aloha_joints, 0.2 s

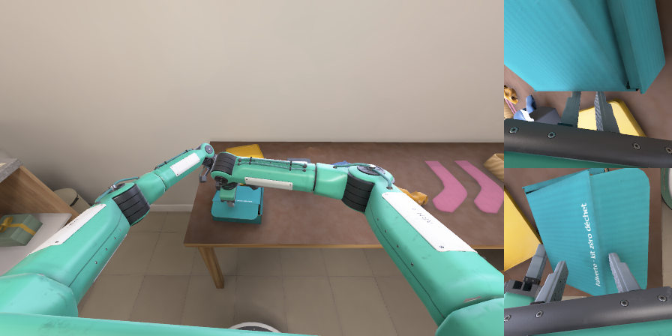R joints 71 3 -90 83 57 -84 -7, 584 107 143, 24 -1 -97, -97 3 -24, 58. L joints 59 18 -68 41 105 -74 -25, 718 115 56, -15 -64 -75, 51 60 -61, 20. Torso joints 748. Base. Head 3 44. Camera 138 6 742, 71 4 -70, 6 -100 0
[1.033, 0.319, -1.185, 0.721, 1.831, -1.287, -0.445, 0.18, 1.242, 0.058, -1.579, 1.449, 1.001, -1.472, -0.120, 0.53, 0.748, 0.000, 0.000, 0.000, 0.058, 0.776]

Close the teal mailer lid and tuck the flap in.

[1.044, 0.290, -1.191, 0.673, 1.828, -1.305, -0.479, 0.18, 1.224, 0.060, -1.600, 1.417, 0.983, -1.438, -0.118, 0.52, 0.749, 0.000, 0.000, 0.000, 0.058, 0.776]
